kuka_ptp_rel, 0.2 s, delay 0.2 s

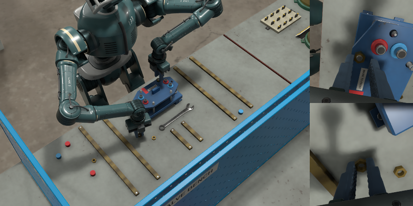R joints 81 37 -108 108 -105 70 -88, 401 -133 842, 1 0 -100, 30 96 1, 17. L joints 109 33 -113 139 91 -70 -169, 267 104 969, 0 1 -100, 100 -3 0, 25. Torso joints 426. Base. Camera 1197 -698 2364, -47 39 -80, 64 77 0

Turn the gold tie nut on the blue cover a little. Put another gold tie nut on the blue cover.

R: PTP_REL {A1 2.76, A2 -1.54, A3 1.54, A4 0.98, A5 3.13, A6 2.54, A7 -4.54}
R: GRIP(0.4)
L: PTP_REL {A1 2.21, A2 4.57, A3 -1.09, A4 -0.97, A5 1.89, A6 -1.00, A7 2.08}
L: GRIP(30.9)
